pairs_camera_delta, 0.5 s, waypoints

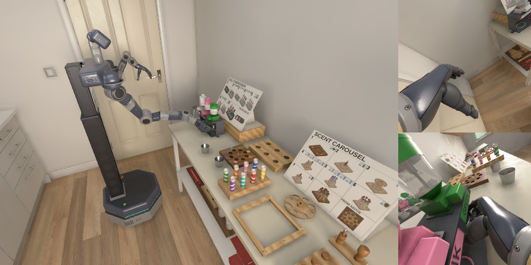R 108 -40 1529, 90 22 39, 24 50 -83, 43, tips 15 7 124, 15 86 126, 6 44 72, -10 41 63, -21 39 57. L -498 -493 1802, 4 86 51, -91 24 -34, 96, tips 15 12 123, 21 -106 124, 4 -106 125, -13 -107 122, -28 -104 102. Base. Camera 803, -4 -86 -51

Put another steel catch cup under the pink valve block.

R: position x=-49 y=+7 z=-10 grip=+1 thumb thumb_x=+0 thumb_y=+1 thumb_z=+0 index index_x=+0 index_y=+1 index_z=+0 middle middle_x=+0 middle_y=+0 middle_z=+2 ring ring_x=+0 ring_y=-1 ring_z=+3 little little_x=+0 little_y=+0 little_z=+2 | L: position x=+0 y=+0 z=+0 rotation rx=+0.1 ry=+0.0 rz=+0.0 | base forward=+0 left=+0 turn_left=+0.0
